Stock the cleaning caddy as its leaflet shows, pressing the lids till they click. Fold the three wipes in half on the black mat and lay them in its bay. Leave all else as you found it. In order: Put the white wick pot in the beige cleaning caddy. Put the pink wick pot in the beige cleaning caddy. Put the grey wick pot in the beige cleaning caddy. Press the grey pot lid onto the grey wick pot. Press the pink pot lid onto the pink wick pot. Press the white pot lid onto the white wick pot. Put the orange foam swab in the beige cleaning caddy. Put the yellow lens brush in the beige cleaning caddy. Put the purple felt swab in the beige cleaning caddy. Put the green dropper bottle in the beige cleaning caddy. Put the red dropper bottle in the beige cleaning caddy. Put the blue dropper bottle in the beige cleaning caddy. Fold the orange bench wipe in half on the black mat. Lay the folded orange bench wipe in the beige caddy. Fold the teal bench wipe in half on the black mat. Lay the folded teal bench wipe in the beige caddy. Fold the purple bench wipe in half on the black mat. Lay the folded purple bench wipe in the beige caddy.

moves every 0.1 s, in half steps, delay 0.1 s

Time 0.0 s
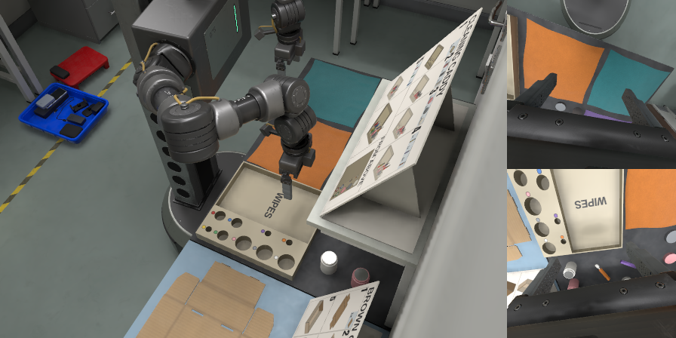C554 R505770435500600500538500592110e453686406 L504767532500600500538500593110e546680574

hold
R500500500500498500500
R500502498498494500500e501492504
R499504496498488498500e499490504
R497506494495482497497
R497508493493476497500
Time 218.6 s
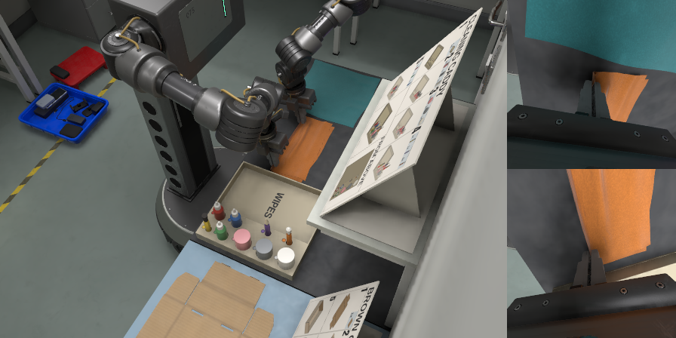C554 R490816483515599492587483454002e474716437 L513816527515599492587483454002e550717555

R498500500500500500507 L500500502500500500507
R496502501501500504510 L496500503502500502510
R493500505 L493500503503500504500
R489500508501500504509 L487500507503500504509
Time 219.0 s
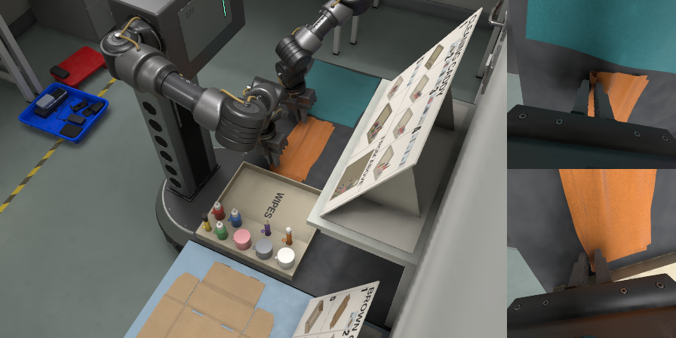C554 R489816483514599492587484454011e474716437 L513816527514599492587484454011e550717555

R483500509503500504500 L483500509501500504500
R482500510503500504506 L482500510501500504506
R482500510503500504500 L483500509503500506500
R483498509503500506504 L483498507503500506504
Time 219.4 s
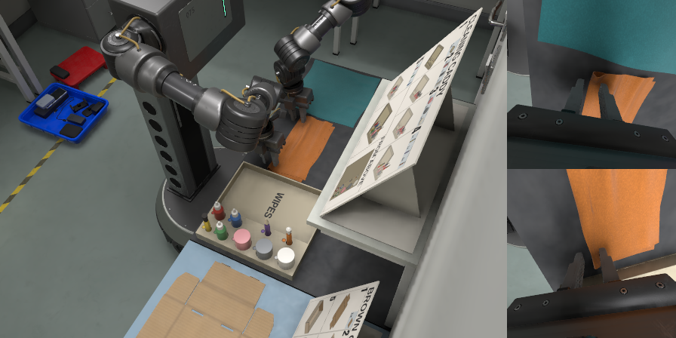C554 R487816485512599494588486454026e474717437 L510816529512599493588486454026e550718555

R487494509 L487494507
R491488506501500504504 L491488506503500504504
R496484503501500504500 L496484503503500504500
R504482497503500504500 L504482497503500504500
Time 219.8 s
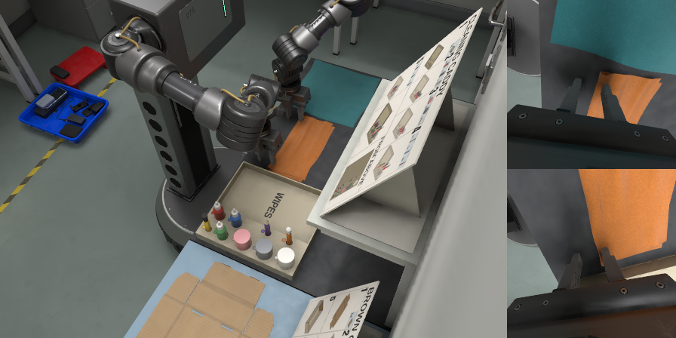C554 R484815487509599495588490454034e474716437 L508815530509599495588490453034e550717555

R511484494503500506500 L509484494501500506500
R517488491 L517486491501500506500
R515492493 L515492493
hold
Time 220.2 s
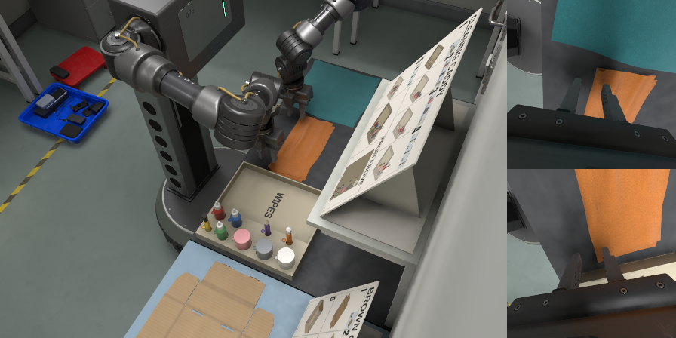C554 R486812486506600497588493453034e474713436 L509812529505600496588494453034e552714558

hold
hold
hold
R502508500e502500502 L500508500
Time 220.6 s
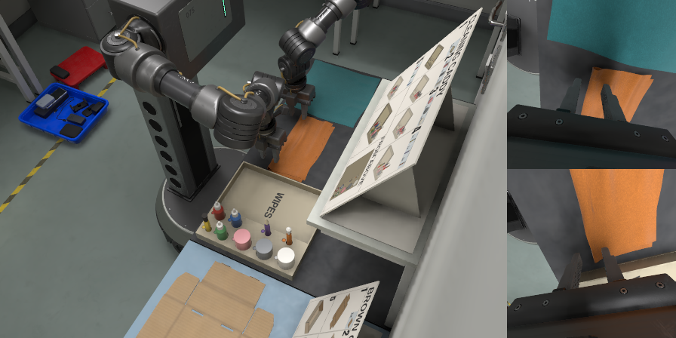C554 R486811485506600497588493453034e473713435 L510811529505600497588494453034e552714558

R504518499500500502500 L502518498
R506522499 L504522497
R506522497 L504522497
R504518497 L502518498
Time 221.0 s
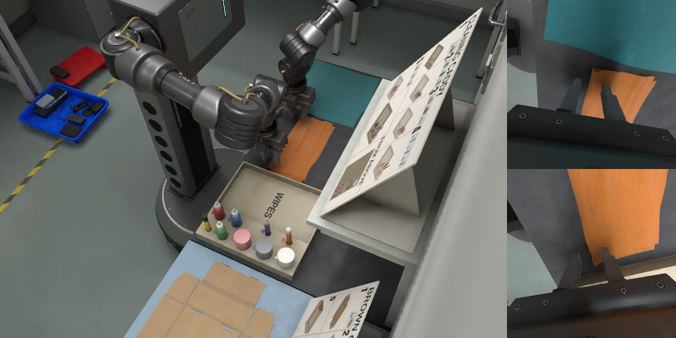C554 R487814485505600497588494453034e474714436 L510814528505600497588494453034e552716558

R500512500 L500512500
R498508500 L500508500
R498508500 L500508500
hold
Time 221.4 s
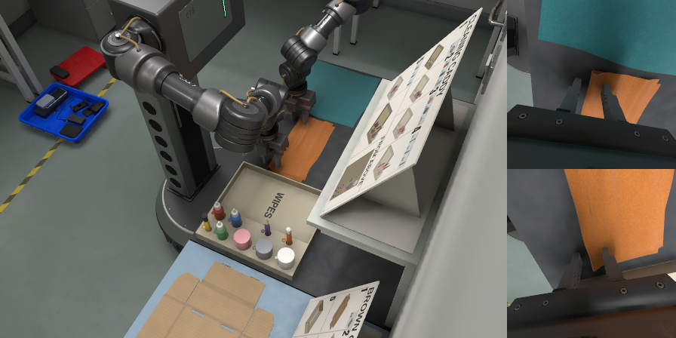C554 R488817485505600497588494453034e473717436 L511817528505600496588494453034e552719558

hold
R502502500500500500496 L502502500500500500496
R504502499500500500492 L504502497500500500492
R506502499 L506502497
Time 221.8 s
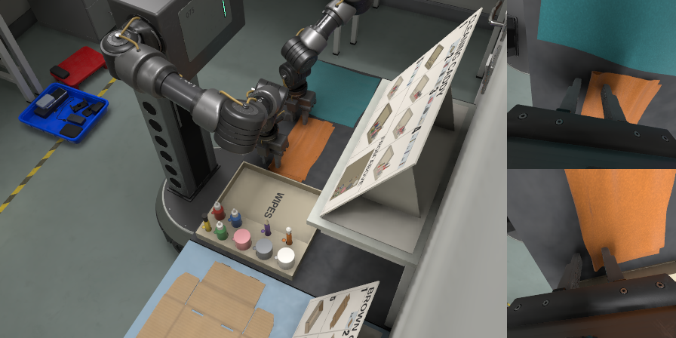C554 R488817485505600497588494454028e473717436 L511817528505600497588494453028e552719559

R506502499500500500496 L506502497500500500496
R506502497
R506500497500500500496 L504502497500500500496
R506502497 L506502497
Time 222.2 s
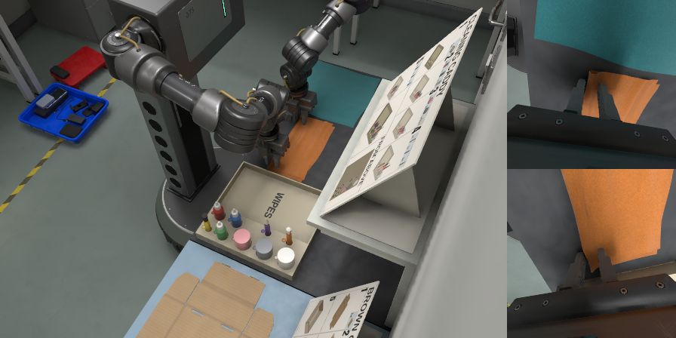C554 R489817484505600497588494454019e473717436 L512817527505600497588494453018e552719559

R506502497500500500495 L506502497500500500495
L506502497
R504502497502500500497 L506502497500500500496
R506502497 L507502497
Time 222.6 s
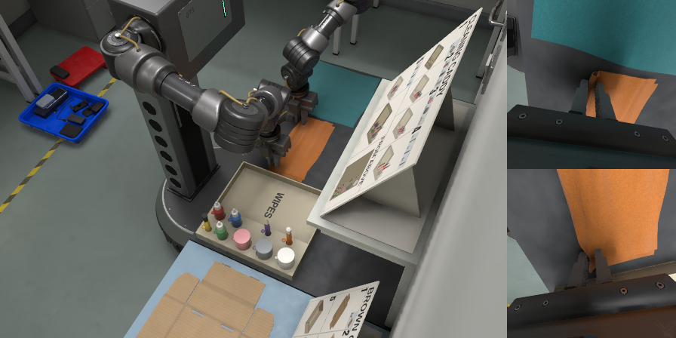C554 R489817484505600497588494454011e473717436 L512817527505600497588494453011e552719559

R506502497500502500497 L507502497500500500497
R506502497 L507502497
R507502497
L506504499
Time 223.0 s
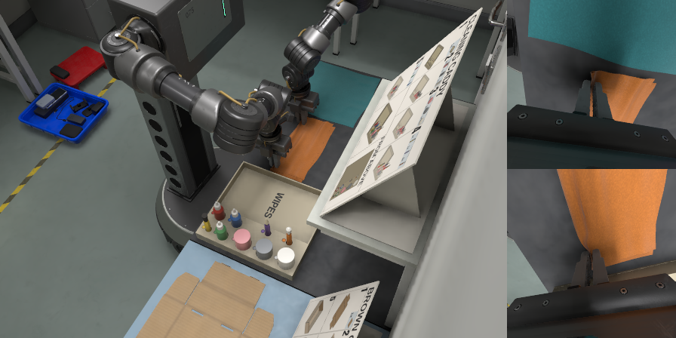C554 R490817484505600497588494453006e473717435 L513817526505600497588494453006e553718559

hold
hold
R502502500500498500495
L504504499
R502502498500500500500
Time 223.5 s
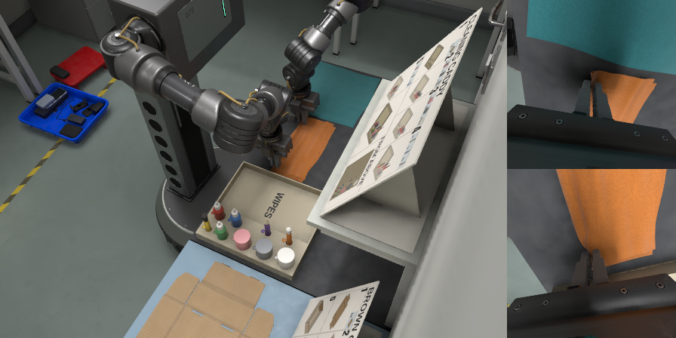C554 R491817483505600497588494453006e473717435 L513817526505600497588494453006e553718560

hold
hold
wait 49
R504492497500500502500 L506492499
R506480497503500504500 L508480498503500504500e503478504
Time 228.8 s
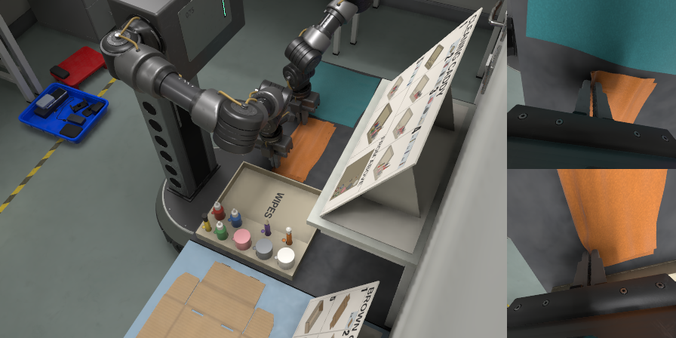C554 R491817483505600497588494453002e473717435 L514817526505600497588494453006e553718560

R506468497503500506500 L507470497503500506495e507464507
R506462497503500506500 L506462497503500506500e505464507
R507460495503500506500 L507458497503500506500
R511458492 L511456496
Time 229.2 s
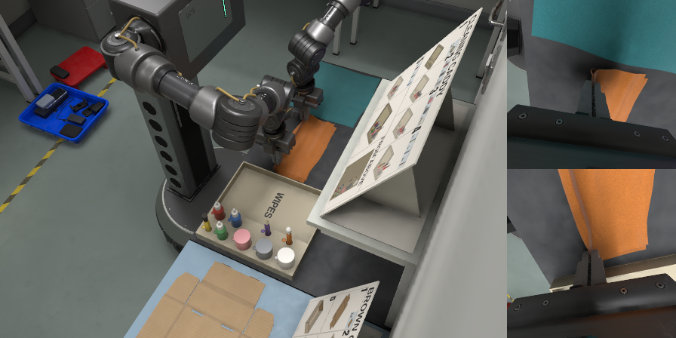C554 R492811482502600499588498453002e472712434 L515810526502600499588498453002e554713561

R515458491501500504500 L517456493
R518456490 L518456490500500502500
R518458490 L520456488
R520456490 L522456490
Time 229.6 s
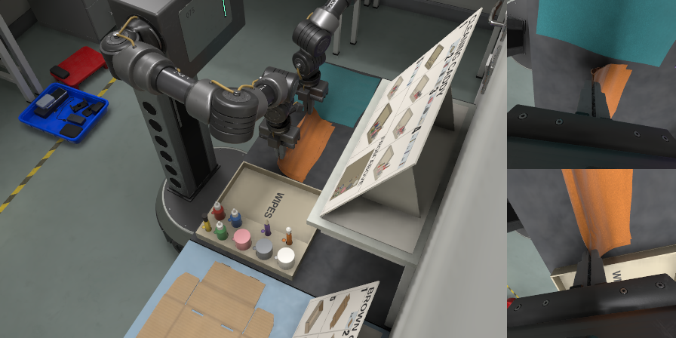C554 R495802480500600500588500453002e471705433 L519801524500600499588500453002e555705563

R518456490 L522456490
R518456490500502500500 L522456490500502500500
R517454495500506500500 L524456489500506500500
R516454497500508500500 L527456491500508500500e498458513
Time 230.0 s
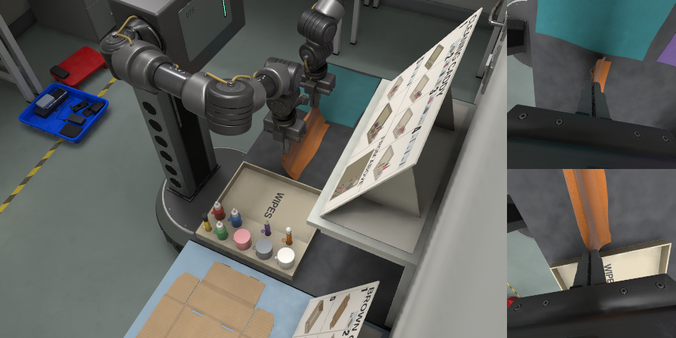C554 R499793478500600500588500452002e470698433 L523792522500600499588500452002e556698566

R513454502500512500500 L527458491502512500500
R509456504500516500500e497464507 L527460493502514500500
R502460512500522500500e500466510 L531462490500520500500
R498466519500528500500 L535468489500526500500
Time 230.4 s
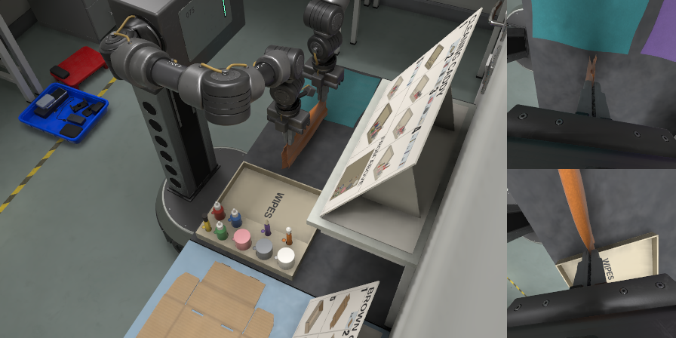C554 R502783479500600500583500444002e469691434 L529784520500600500583500445002e555690568

R494474524500532500500 L535474489500530500500
R493482526500532500500e505476515 L533480490500532500500
R492488524500528500500e506470521 L528486488500530500500
R494492520500522500500e505478517 L523492492500524498500
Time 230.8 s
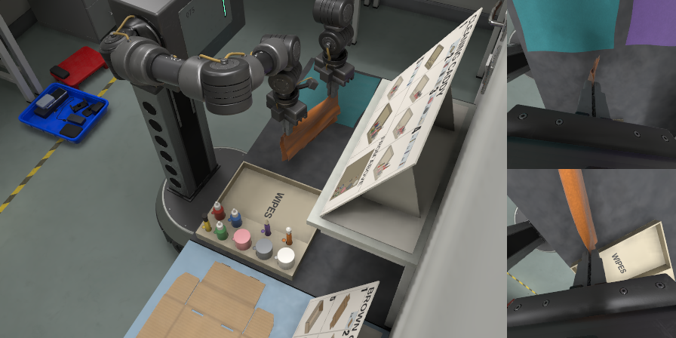C554 R500778484500600500569500427002e470686436 L536778518500600500570500428002e555686571

R495496515500516502500e506492509 L515496493500518498500
R496498511500510502500e505498505 L509498496500512500500
R499500504500506500500 L504500497500506500500
hold
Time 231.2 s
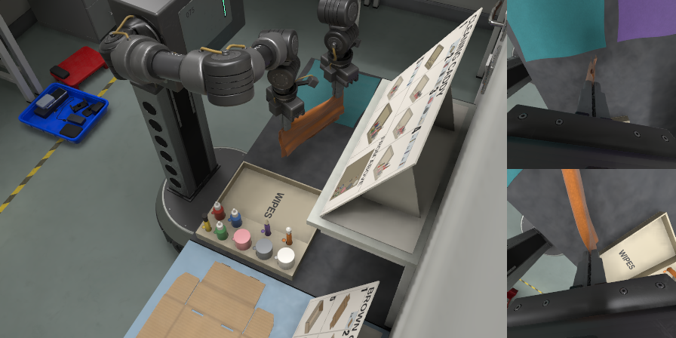C554 R499778486500600500561500421002e471683439 L539778517500600500561500421002e554685570

hold
hold
R498500500
hold
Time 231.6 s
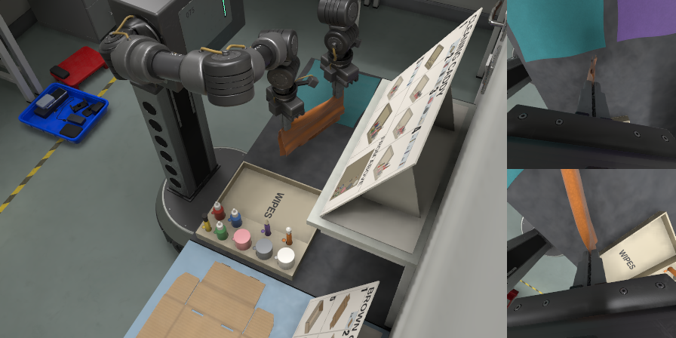C554 R500778486500600500560500420002e471683439 L539778517500600500561500421002e555685570

hold
hold
hold
hold
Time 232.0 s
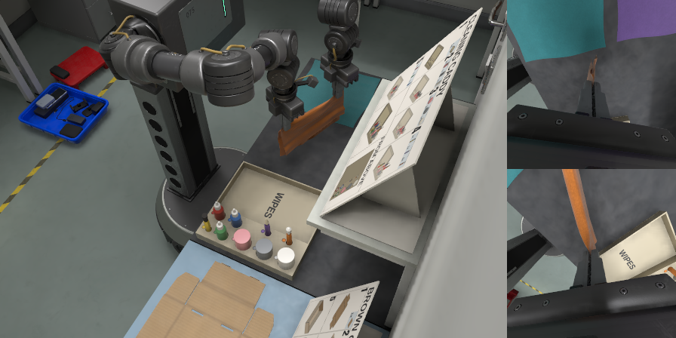C554 R499778486500600500560500420002e471683439 L539778516500600500561500421002e555685570

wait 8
B501500494
B502500482
B504500467
L499500494500502500500 B506500453
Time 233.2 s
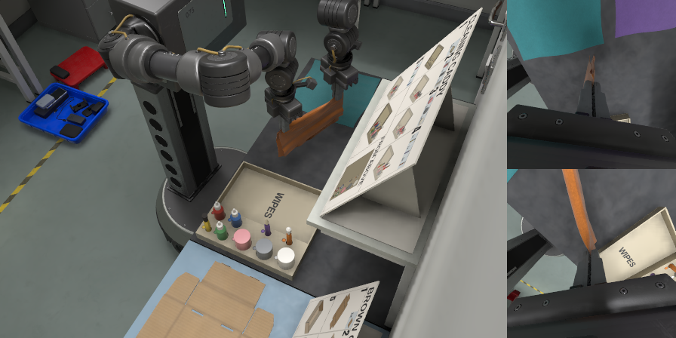C554 R498778484500600499558500418002e469683438 L538778513500600500558500419002e555685567

R497500494 B508500443
B509499434
B510499429
L498498500 B510499427
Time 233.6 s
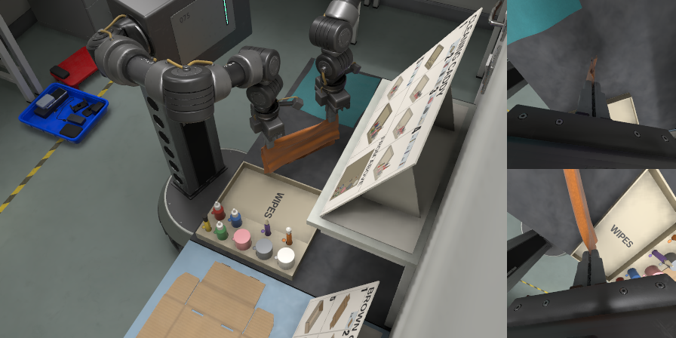C554 R485778469500600500542500409002e451683429 L531778489500600500542500409002e557685543

B510499429
B509499432
B508499439
B507500451
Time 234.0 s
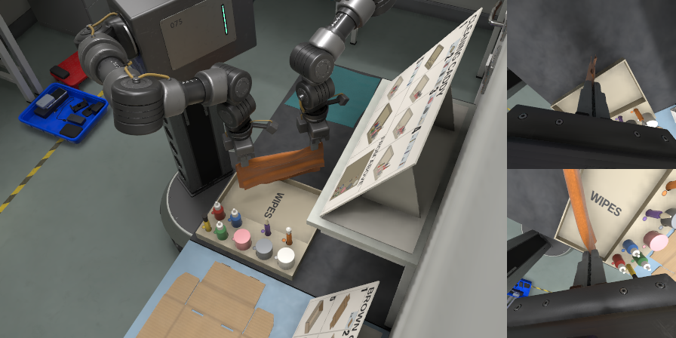C554 R468778454500600500522500402002e426683423 L516778465500600500522500402002e554685511

B505500463
L503500504 B503500477
R503500504 B501500490
L503500504
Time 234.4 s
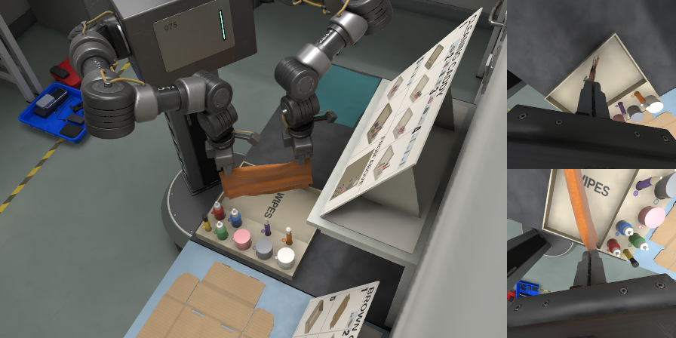C554 R459778449500600500513500401002e411683422 L508778455500600500512500401002e549685495

hold
L502500502
hold
hold
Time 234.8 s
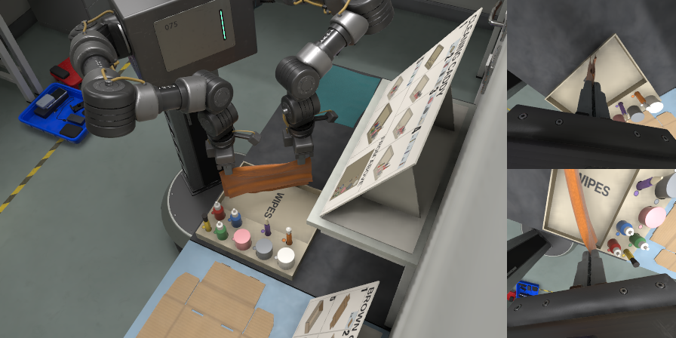C554 R459778449500600500513500401002e411683422 L509778455500600500512500401002e549685495

hold
hold
hold
hold
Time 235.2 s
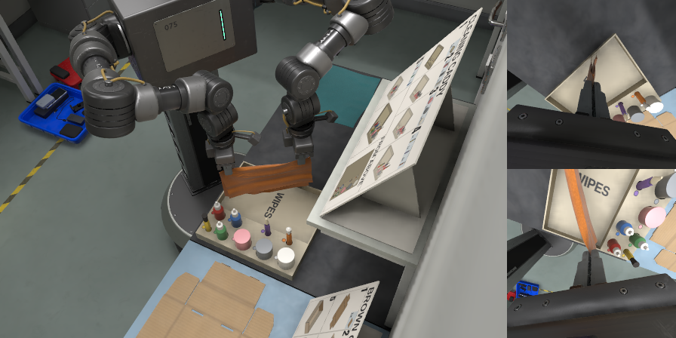C554 R459778449500600500513500401002e411683422 L509778455500600500512500401002e549685495

hold
hold
hold
hold
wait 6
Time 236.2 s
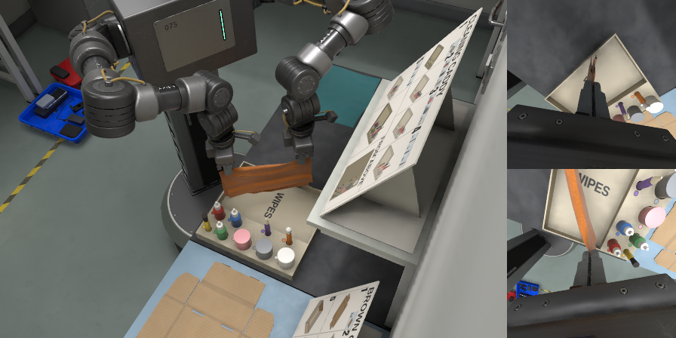C554 R459778449500600500513500401002e411683422 L509778455500600500512500401002e549685495

hold
R500500500500502500500 L498500492500504500500
R500500498500504500500 L499500484500508500500
R500500498500508500500 L497500474500514500500
R497500496500510500500 L497502466500518500500
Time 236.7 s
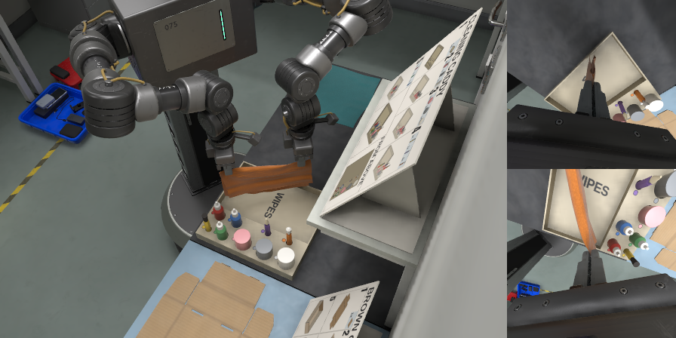C554 R459778449500600500511500401002e411683422 L509778453500600500509500400002e548685494

R497500496500512500500 L496502460500520500500
R497500496500514500500 L496502460500520500500
R499502494500518500500 L494500460500520500500
R499502494500520500500 L495502462500518500500
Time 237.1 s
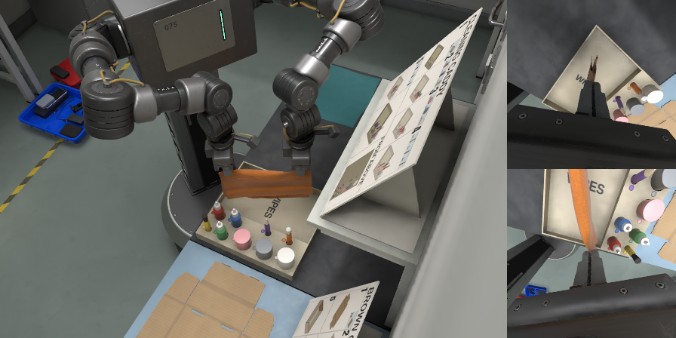C554 R459778448500600500502500400002e411683422 L508778445500600500495500400002e544685490

R499502494500522500500 L495502464500518500500
R499502494500522500500 L493502465500520500500
R499502494500524500500 L493502465498520498500
R499504494500524500500 L493504465498518498500
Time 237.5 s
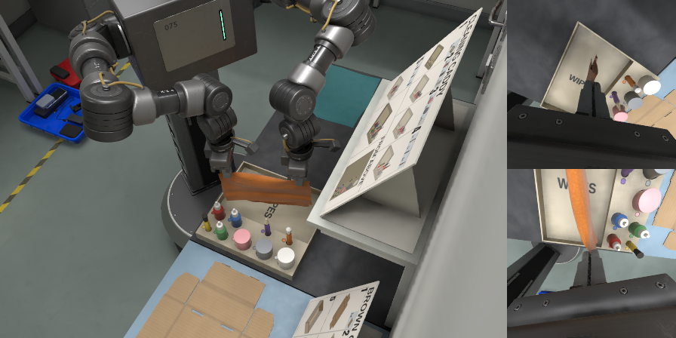C554 R459778447500600500486500401002e410685421 L507779438500600501481500402002e538686487

R501504496500524500500 L493504465500518500500
R501506496500524500500 L494504467500518500500
R501508494500522500500 L494506469500516500500
R501510494500520500500 L492506471500516500500
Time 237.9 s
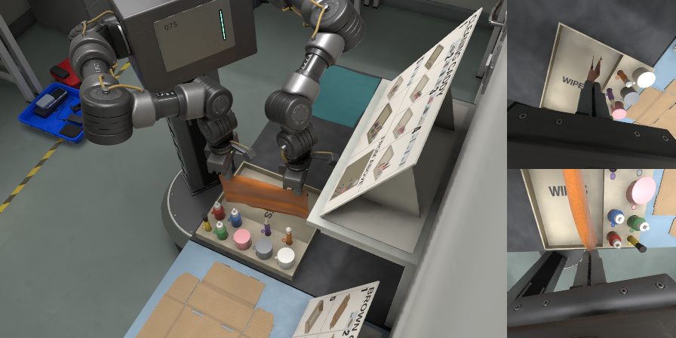C554 R459780446500600500469500405002e410686420 L506779431500600500469500405002e531687483

R501508494500518498500 L493506473498514500500
R501508494500516498500 L491506473498514500500
R501508494500514500500 L493508475498512500500
R501506496500510500500 L493508475500512500500
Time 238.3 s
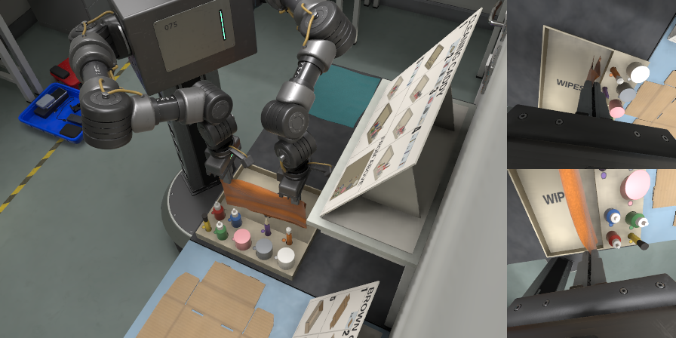C554 R459781444500600500458500409002e409688420 L504781425500600500459500409002e526689480

R501504496500508500500 L494506479500510500500
R500504498 L495506483500508498500
L496502491
R500500502500502500500 L499500496500502500500
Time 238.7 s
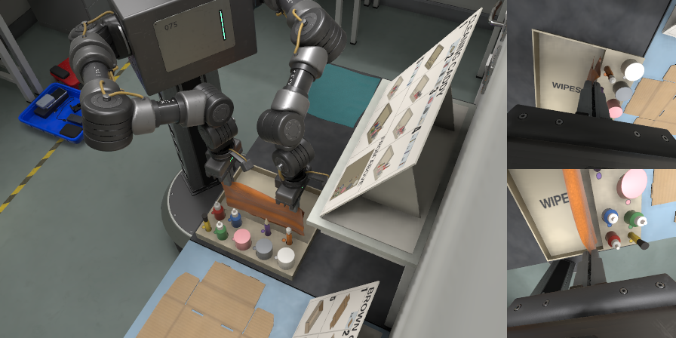C554 R459783444500600500454500411002e409689419 L503782421500600500454500411002e520691478

hold
hold
hold
hold
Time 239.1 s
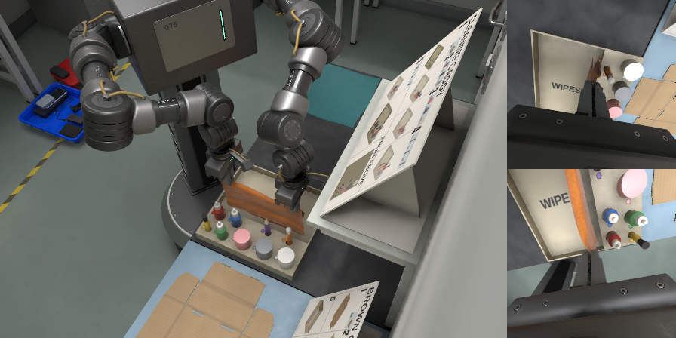C554 R459782444500600500453500412002e409689419 L503782420500600500453500412002e519691477

hold
hold
hold
hold
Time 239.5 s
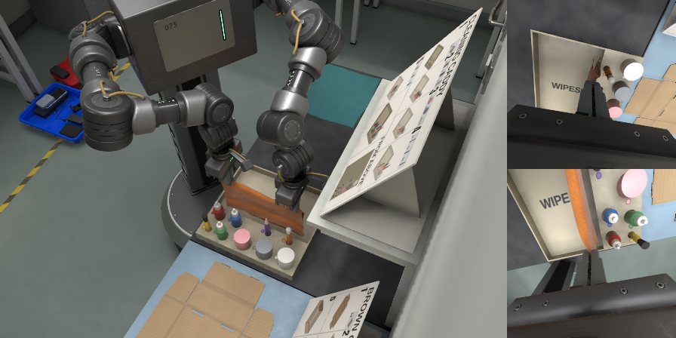C554 R459782444500600500453500412002e409689419 L503782420500600500453500412002e519691477

R500508500 L500508502
R500518500 L500518502
R501526504 L501528504
R503528507 L503530506
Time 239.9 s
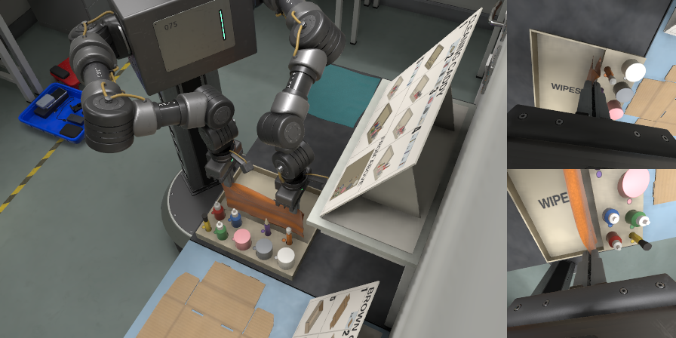C554 R459785444500600500453500412002e409691419 L503785421500600500453500411002e520692477

R509532515 L509532515
R512532522 L513532524
R514534528e530520508 L516532528
R516532528 L516532528
